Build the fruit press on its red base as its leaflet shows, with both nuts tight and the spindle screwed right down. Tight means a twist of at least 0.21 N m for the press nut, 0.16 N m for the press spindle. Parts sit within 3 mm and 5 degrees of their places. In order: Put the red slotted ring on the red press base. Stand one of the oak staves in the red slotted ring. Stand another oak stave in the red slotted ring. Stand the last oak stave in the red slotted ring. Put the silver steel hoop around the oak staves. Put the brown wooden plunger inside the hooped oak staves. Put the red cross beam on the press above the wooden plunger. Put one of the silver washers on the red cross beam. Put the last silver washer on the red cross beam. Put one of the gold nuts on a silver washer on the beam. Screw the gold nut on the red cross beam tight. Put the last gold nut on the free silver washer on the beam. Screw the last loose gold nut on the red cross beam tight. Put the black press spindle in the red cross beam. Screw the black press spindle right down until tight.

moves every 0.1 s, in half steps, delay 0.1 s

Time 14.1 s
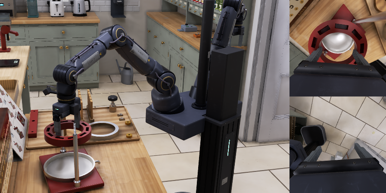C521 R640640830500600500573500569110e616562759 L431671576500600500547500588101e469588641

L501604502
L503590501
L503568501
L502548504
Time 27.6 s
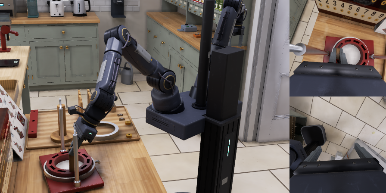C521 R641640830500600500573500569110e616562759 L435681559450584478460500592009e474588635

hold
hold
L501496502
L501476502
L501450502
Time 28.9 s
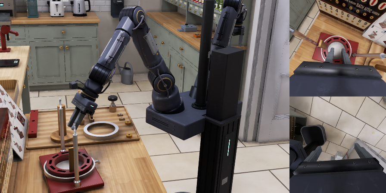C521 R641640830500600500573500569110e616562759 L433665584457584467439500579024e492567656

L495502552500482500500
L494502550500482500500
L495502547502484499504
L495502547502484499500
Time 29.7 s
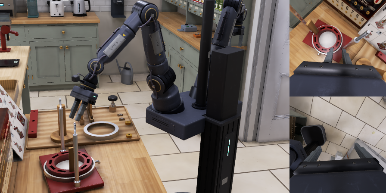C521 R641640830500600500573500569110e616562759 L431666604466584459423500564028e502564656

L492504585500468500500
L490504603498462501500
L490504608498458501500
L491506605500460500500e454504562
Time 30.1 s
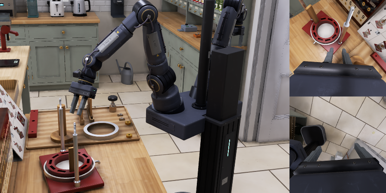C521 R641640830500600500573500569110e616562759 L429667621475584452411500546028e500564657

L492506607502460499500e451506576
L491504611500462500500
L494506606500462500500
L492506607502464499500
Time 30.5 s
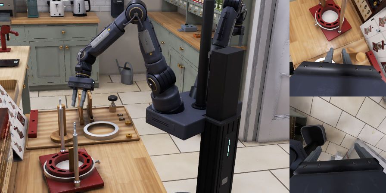C521 R641640830500600500573500569110e616563759 L428668644490584446402500519028e490565672

L493506609502466499500
L493506609500468500500
L491506611500470500500
L490508603500474500500
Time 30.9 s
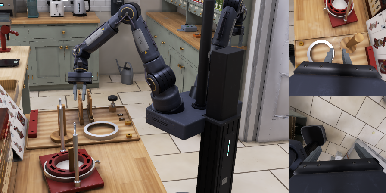C521 R641640830500600500573500569110e616563759 L426669667504584445400500494028e483570688

L491512590503478501500
L495520567503484501500
L497530536
L500526511500498500500
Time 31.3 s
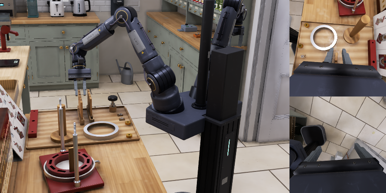C521 R641640830500600500573500569110e616563759 L424672686512584447403500477028e478576701

L500512500
hold
hold
hold
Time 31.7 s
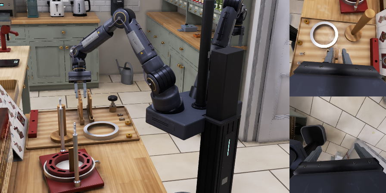C521 R641640830500600500573500569110e616563759 L424676688513584447403500476028e476578703

hold
L500500496
hold
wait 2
L503516497
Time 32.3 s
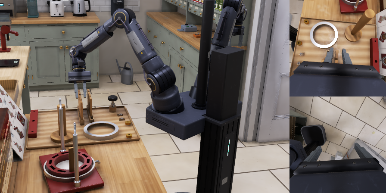C521 R641640830500600500573500569110e616563759 L424676688513584447403500477028e476578703

L503532497
L501542497
L502542499
L502536499
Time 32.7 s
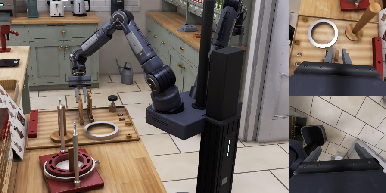C521 R641640830500600500573500569110e616563759 L424682687513584447403500476028e474580705

L501526497
L501514497
hold
hold
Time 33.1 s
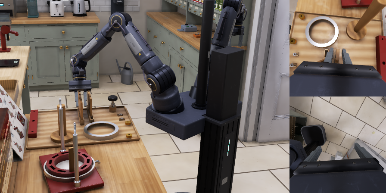C521 R641640830500600500573500569110e616563759 L424687687513584447403500476028e472583707

L500498500500500500472
hold
hold
hold
hold
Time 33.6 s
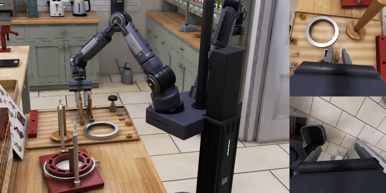C521 R641640830500600500573500569110e616563759 L424687688513584447403500476028e472583707

hold
hold
hold
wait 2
L501470497
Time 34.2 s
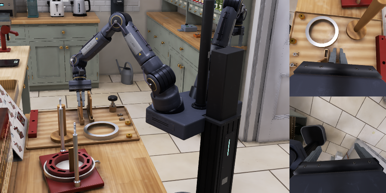C521 R641640830500600500573500569110e616563759 L424687687513584447403500476009e472583707

L498440494
L483418485500508500500
L465416471500518500500
L439442451500528500500
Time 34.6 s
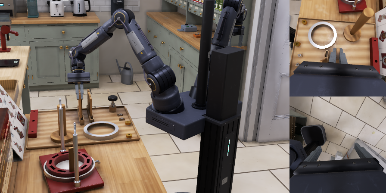C521 R641640830500600500573500569110e616563759 L422675686511584447402500480009e475579703

L418474432500538500500
L410498418500546500500
L416502416500550500500
L425502407499554503500
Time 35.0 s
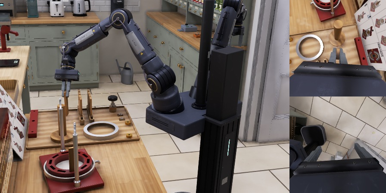C521 R640640830500600500573500569110e616563759 L405670672496584446400501508009e473578696

L438502402501556502500
L462504397501556502500
L484504392501558502500
L515504393500560500500
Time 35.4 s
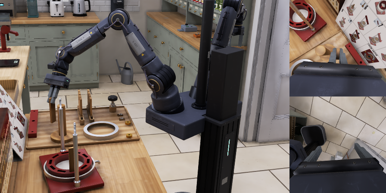C521 R641640830500600500573500569110e616563759 L394670651475584452411500546009e472576685

L541504404500558500500
L563504416501556502500
L575504429503552501500
L569500446500542500500
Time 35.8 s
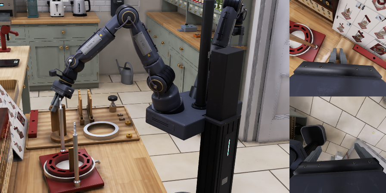C521 R641640830500600500573500569110e616563759 L403671632457584466438500578009e482570667

L553498465500530500500
L548502474499524498500
L545502473499520498500
L544502476500518500500
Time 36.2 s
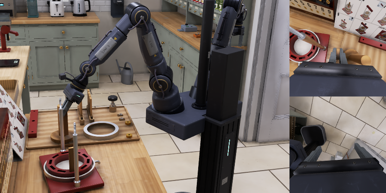C521 R641640830500600500573500569110e616563759 L415672624451584477458500591009e495566656

L539502480500516500500
L539504480500516500500
L538506482499516498500
L533514485500514500500
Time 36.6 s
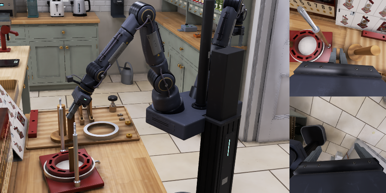C521 R641640830500600500573500569110e616563759 L422672620449584482466500594009e498565655

L521526489
L512526493500504500500
hold
L502502499
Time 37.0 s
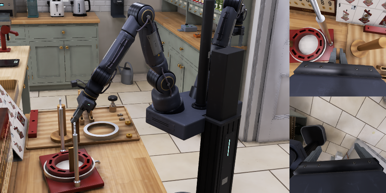C521 R641640830500600500573500569110e616563759 L426677618448584485472500596009e497566654

hold
hold
B497502500
B490506500
B486508500
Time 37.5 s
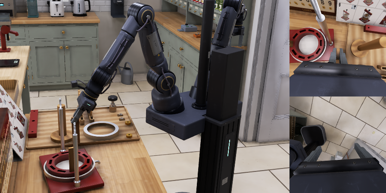C521 R641640830500600499573500569110e616563758 L427677617448584485472500596009e497566653

B489506500
hold
hold
hold
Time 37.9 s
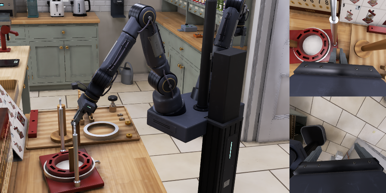C521 R642640825500600500573500569110e617563754 L428677613448584485472500596009e498566649

hold
hold
hold
hold
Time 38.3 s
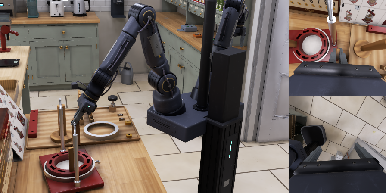C521 R642640825500600500573500569110e617563754 L428677613448584485472500596009e498566649

L500474500
L500444500
L500416500
L502404495
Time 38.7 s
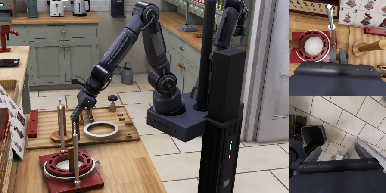C521 R642640825500600500573500569110e617563754 L428669613448584485472500596009e502564651

L498394486500496500500
L493398473500494500500
L482418451500490500500
L473444429500488500500
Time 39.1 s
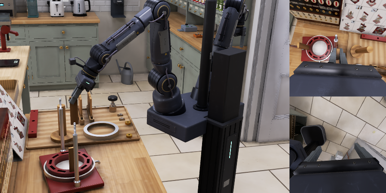C521 R642640825500600500573500569110e617563754 L427648609448584483469500595009e513561656

L472494421500488500500
L472542427500488500500
L482580451
L491598473498496501500
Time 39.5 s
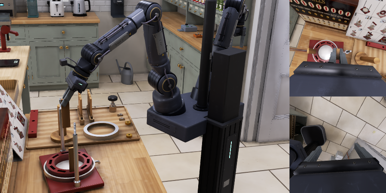C521 R642640825500600500573500569110e617563754 L421650594450584479461499592009e505563652

L499598492
L502584499
L503566501
L502546499
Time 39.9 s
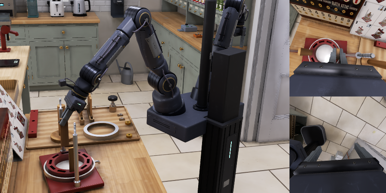C521 R642640825500600500573500569110e617563754 L420669593450584478460500592009e494568646

L503524501
hold
hold
L500498500
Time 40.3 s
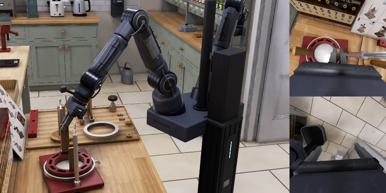C521 R642640825500600500573500569110e617563754 L420673593450584478460500592009e491570644

hold
L500504500
L500510500
L498512501500498500500
L497510499
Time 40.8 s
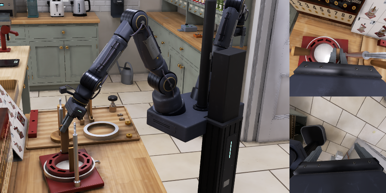C521 R642640825500600500573500569110e617563754 L420675593450584478460500592009e490571644

L499510498
L502510499
L502512499
L502512499
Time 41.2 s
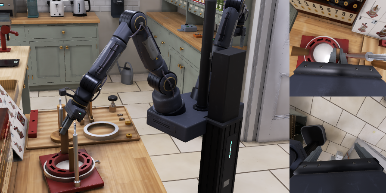C521 R642640825500600500573500569110e617563754 L420677592450584478459500591009e489572643

L500512500
L500510500
L500510500
L502510499
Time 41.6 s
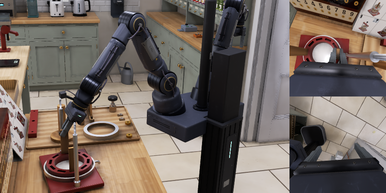C521 R642640825500600500573500569110e617563754 L420680592450584478459500591009e488573641

L502510499
hold
hold
L501502502500500500515
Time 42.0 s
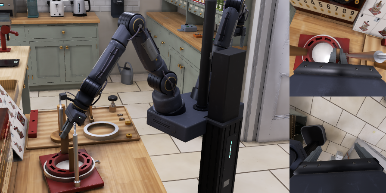C521 R642640825500600500573500569110e617563754 L420681592450584478459500591009e488573640

hold
hold
hold
hold
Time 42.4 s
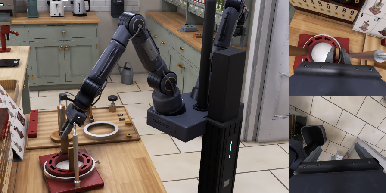C521 R642640825500600500573500569110e617563754 L420682593450584478459500591024e488574640

L499478498
L499450498
L500418500
L503398501
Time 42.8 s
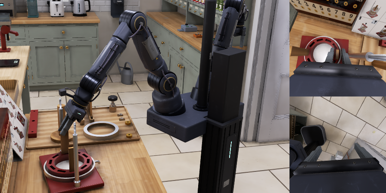C521 R642640825500600500573500569110e617563754 L420675592450584478459500591024e489572642

L502388499
L502384499
L499390507501496497500
L495392519503490497500
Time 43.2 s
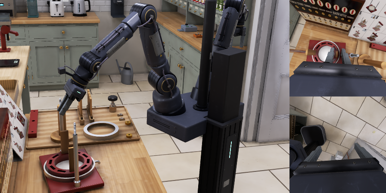C521 R642640825500600500573500569110e617563754 L420652593450584478459500591024e499565650

L485420547504482494500
L475454575507474491500
L471494594506468489500
L473520597508464488500
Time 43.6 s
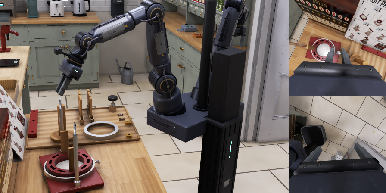C521 R642640825500600500573500569110e617563754 L416638604458587474447499584024e507563653

L478534604510462487500
L482538604511462489504
L491540605513460490500
L498540607515458489500
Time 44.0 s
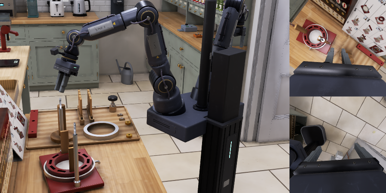C521 R642640825500600500573500569110e617563754 L412645626473592471426500567024e502564651

L503538609515456489500
L509538611516456491500e455518495
L516538608517456493500
L523538603519456492500
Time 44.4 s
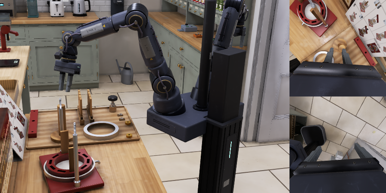C521 R642640825500600500573500569110e617563754 L413653649488596475409500541028e493567650

L527538608519458494500
L530538606518458497500
L537536606516460498500
L539534601517462500500
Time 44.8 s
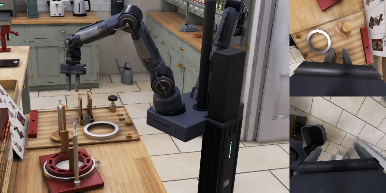C521 R642640825500600500573500569110e617563754 L419661671498599485401500512028e486570652

L542536602515464500500
L545536600515466500500
L545536594513470501500
L541534580512476502500
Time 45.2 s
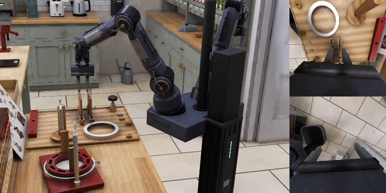C521 R642640825500600500573500569110e617563754 L428669693501600495401500486028e483571655

L531536554508484503500e483508507
L518538527505492502500
L506526509
L503512501
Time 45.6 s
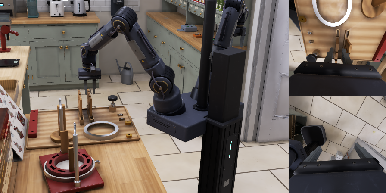C521 R642640825500600500573500569110e617562754 L433677703500600500403500476028e479573657

hold
L501498497
hold
hold
L502522499
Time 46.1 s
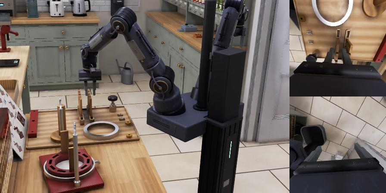C521 R642640825500600500573500569110e617562754 L433677703500600500403500476028e478573657

L502546499
L501562497
L499564498
L501556497
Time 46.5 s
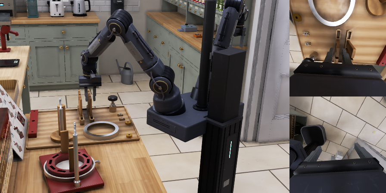C521 R642640825500600500573500569110e617563754 L433687703500600500403500476028e474576659

L501540497
L502520499500498500500
hold
hold
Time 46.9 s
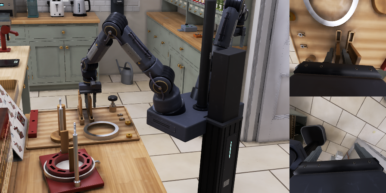C521 R642640825500600500573500569110e617562754 L433694703500600500403500476028e469580661

L501498497500500500472
hold
hold
hold
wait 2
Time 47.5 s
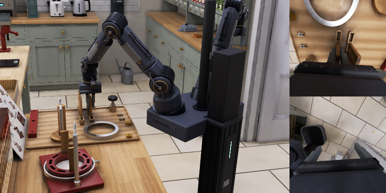C521 R642640825500600500573500569110e617562754 L433694703500600500403500476010e469580661

hold
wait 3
L501472497
L501444493
L504432468500496500500
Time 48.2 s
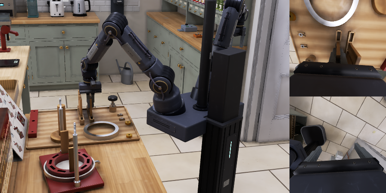C521 R642640825500600500573500569110e617563754 L433693703500600500403500476009e470579661

L508440436500492500500
L512456409500486500500
L515470393500482500500
L513480389499480498500
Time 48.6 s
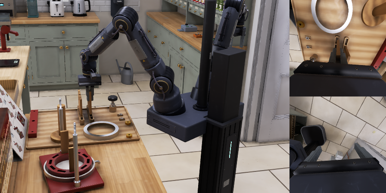C521 R642640825500600500573500569110e617562754 L435680692500600500405500470009e482571655

L512480387500478500500
L511480390500478500500
L509478389500476500500
L506478387499474498500
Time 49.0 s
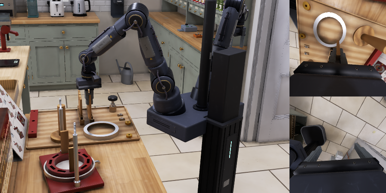C521 R642640825500600500573500569110e617563754 L437676669500600501410500456009e494567651

L504480388497474499500
L502480389498474501500
L500478388500472500500
L499478386500472500500
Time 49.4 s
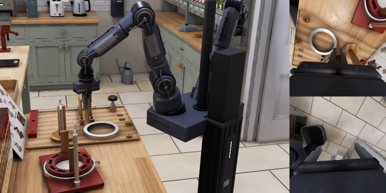C521 R642640825500600500573500569110e617563754 L438672645500600500420500440009e499565651

L496480389498472501500
L496480389498472501500
L494480390499472498500
L491480389500472500500
